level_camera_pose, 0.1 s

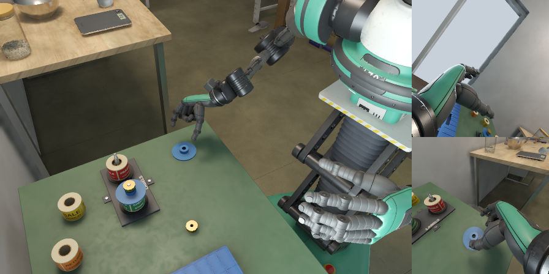R -65 670 698, -37 83 -43, -74 2 68, 49, tips 15 3 125, 15 90 125, 6 43 75, -10 40 66, -21 39 59. L 163 371 280, -88 2 47, 45 34 82, 96, tips 15 12 123, 21 -106 124, 4 -106 125, -13 -107 122, -28 -104 102. Camera 749, 0 71 70, 100 0 0
R484667424463583457426502568049t500500500i500500500m500500500r500500500l500500500 L541593320412502547545534582096t500500500i500500500m500500500r500500500l500500500

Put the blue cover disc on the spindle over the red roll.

R489668427463583458427502568048t501500500i500501500r500500499
